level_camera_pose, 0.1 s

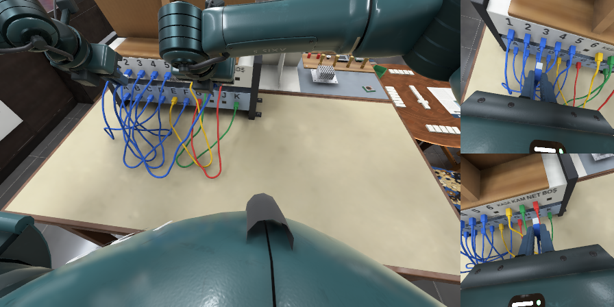R -37 260 419, 11 72 69, 99 -1 -15, 13. L -274 273 442, 8 80 59, 99 0 -13, 13. Base. Head 8 52. Camera 462, 0 79 62, 100 0 0
R491565355511572569599499485013 L432568361508580559599500487013 B500500500 E500500

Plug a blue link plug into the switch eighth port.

R481571360510571569599500486000 L432568361508580559599499487000
